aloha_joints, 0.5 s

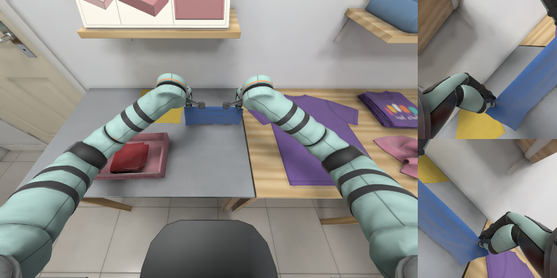R joints 60 36 -38 106 57 -109 92, 598 -117 880, 15 0 -99, 99 -3 15, 0, tips 12 32 104, 18 41 105, 4 40 105. L joints 62 32 -39 102 56 -107 88, 603 81 880, 14 -1 -99, -99 4 -14, 0, tips 12 -35 104, 18 -42 106, 3 -40 104. Torso joints 179. Base. Head 0 45. Camera 181 0 1281, 54 0 -84, 0 -100 0
[1.084, 0.554, -0.677, 1.783, 0.970, -1.868, 1.537, 0.00, 0.012, -0.035, 0.104, 0.018, -0.042, 0.106, 0.003, -0.040, 0.104, 1.044, 0.635, -0.657, 1.848, 0.995, -1.902, 1.599, 0.00, 0.012, 0.032, 0.104, 0.018, 0.041, 0.105, 0.004, 0.040, 0.105, 0.179, 0.000, 0.000, 0.000, 0.001, 0.787]

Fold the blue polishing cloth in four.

[1.022, 0.566, -0.653, 2.053, 1.185, -2.237, 1.819, 0.00, 0.020, -0.074, 0.076, 0.014, -0.013, 0.087, 0.005, -0.026, 0.096, 0.992, 0.670, -0.637, 2.108, 1.218, -2.202, 1.836, 0.00, 0.019, 0.072, 0.077, 0.014, 0.013, 0.086, 0.005, 0.026, 0.096, 0.178, 0.000, 0.000, 0.000, 0.002, 0.787]
